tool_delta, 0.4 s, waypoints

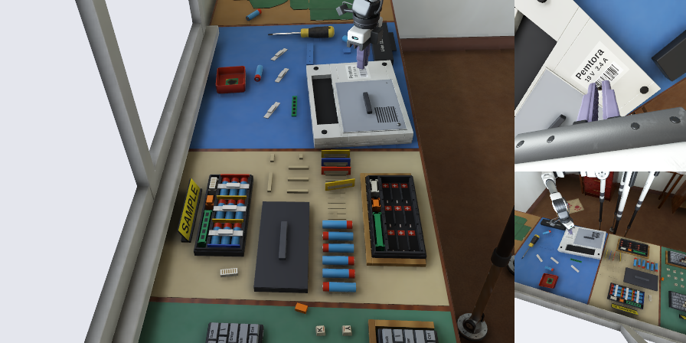R 230 848 1293, -1 100 0, 59 1 81, 8. Base. Camera 1679, -5 69 72, 100 8 0

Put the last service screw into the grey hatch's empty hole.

R442494500500500411492
